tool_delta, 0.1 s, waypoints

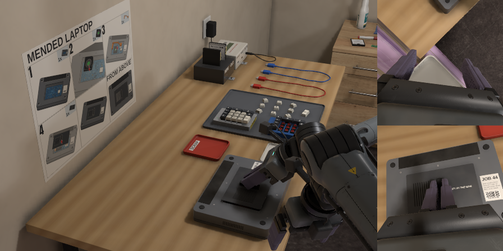R 152 739 1008, -63 73 26, 38 -1 93, 11. L 213 666 721, -11 93 34, 97 3 24, 94. Camera 797, 0 50 87, 100 0 0

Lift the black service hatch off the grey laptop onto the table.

R523506494502501500489 L500500500
